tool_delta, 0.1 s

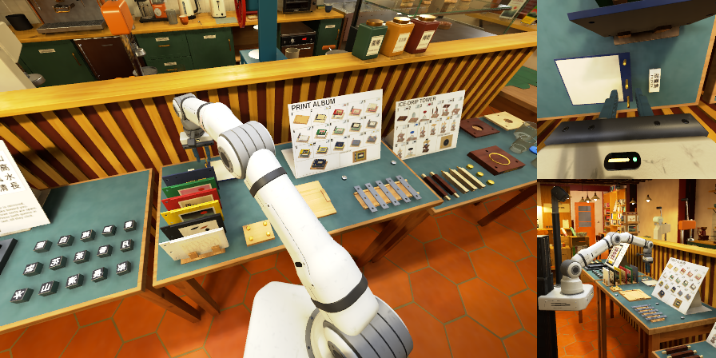R -260 579 616, 0 100 -1, -97 0 -25, 30. Base. Head 9 49. Camera 667, 0 75 66, 100 0 0

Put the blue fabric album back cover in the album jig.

R501500511 B500500500
